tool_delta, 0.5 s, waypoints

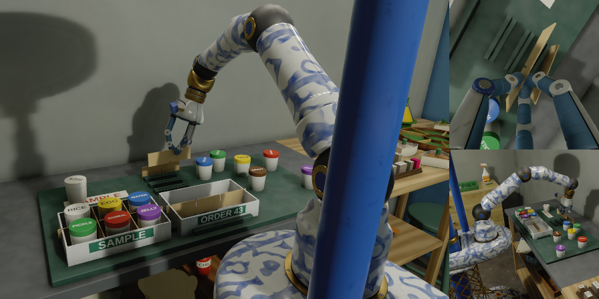R -125 343 941, -31 93 -21, -56 0 83, 0, tips 0 -8 146, 5 3 146, -5 3 145. Base. Camera 453, 2 34 94, 100 -4 0

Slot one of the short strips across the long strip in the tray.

R527409499529497423533t500524484i469482472m529482473 B500500500
